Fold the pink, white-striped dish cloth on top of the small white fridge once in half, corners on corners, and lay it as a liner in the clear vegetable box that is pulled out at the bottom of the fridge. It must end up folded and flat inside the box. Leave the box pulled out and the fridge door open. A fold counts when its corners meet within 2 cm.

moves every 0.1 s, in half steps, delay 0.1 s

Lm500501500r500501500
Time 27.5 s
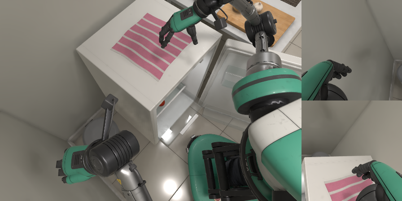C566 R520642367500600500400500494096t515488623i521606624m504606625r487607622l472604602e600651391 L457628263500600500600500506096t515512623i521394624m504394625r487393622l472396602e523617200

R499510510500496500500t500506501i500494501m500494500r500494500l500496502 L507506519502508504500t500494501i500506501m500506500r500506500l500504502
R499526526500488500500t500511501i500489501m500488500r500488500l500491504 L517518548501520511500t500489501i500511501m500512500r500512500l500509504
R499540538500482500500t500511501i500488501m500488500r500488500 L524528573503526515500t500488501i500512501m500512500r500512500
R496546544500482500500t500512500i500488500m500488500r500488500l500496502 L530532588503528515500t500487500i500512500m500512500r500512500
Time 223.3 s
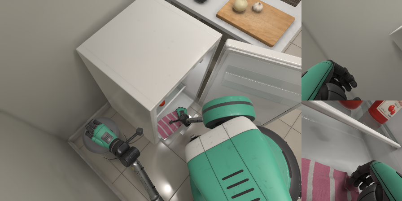C566 R540877380505600505485495599039t515521624i521574625m504577625r488577622l473579609e579757335 L431707308442570542557572459020t515471625i521436625m504436625r488435622l472432609e515730215

Rm500499500
R500500500
R500510497503500500500
R502522494
R504524493
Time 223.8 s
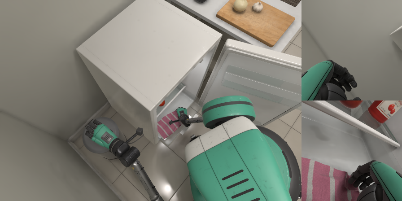C566 R540878380505600506486495599042t515519624i521575625m504576625r488577622l473578609e577757335 L431707308442570542557572459020t515471625i521436625m504436625r488435622l472432609e515730215

R504518498
R501512498
R502508501t500497500i500503500m500502500r500502500l500503500
Rm500503500
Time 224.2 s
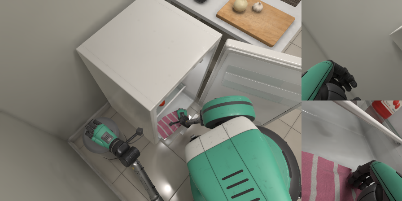C566 R540883379505600507486494599042t515519624i521575625m504576625r488577622l473578609e567758334 L431707308442570542557572459020t515471625i521436625m504436625r488435622l472432609e515730215

Rt500497500
Rt501494500i500504500m500504500r500504500l500503500
R503502500500500500500t501493500
Rt501493501
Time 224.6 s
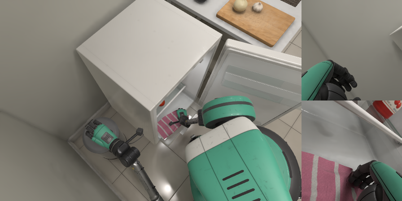C566 R540883379505600506486495599047t514517624i521578625m504579625r488579622l473581609e565758335 L431707308442570542557572459020t515471625i521436625m504436625r488435622l472432609e515730215

R503502497t501492501i500502500l500502500
Rt501490501i500504500m500503500r500503500l500503500
Rt502490500i500502500m500502500r500502500l500502500
Rt502486500i500505500m500505500r500505500l501502500
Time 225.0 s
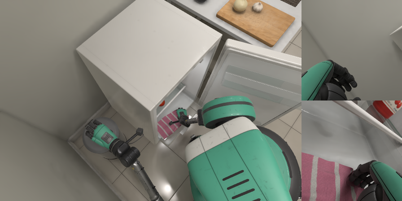C566 R540883380505600506486495599053t514514624i521582625m504582625r488582622l472585609e565758335 L431707307442570542557572459020t515471625i521436625m504436625r488435622l472432609e515730215

R502502494t503487500
Rt503488500l500502500
R502502494t503491499i500503500m500503500r500502500l499503499
R501502496500500500500t503492499i500504500m500505500r500503500l499504499
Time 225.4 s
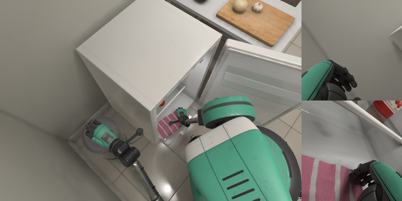C566 R540883380505600505486496599068t514503624i521586625m504586625r488587622l473588609e565758335 L431707307442570542557572459020t515471625i521436625m504436625r488435622l472432609e515730215

Rt503492499i500506500m500507500r500504500l500504499
Ri501507500m500508500r500505500
Rt502494500i501508500l500503499
Rt501494500i501509499m500503500r500504500l500504498
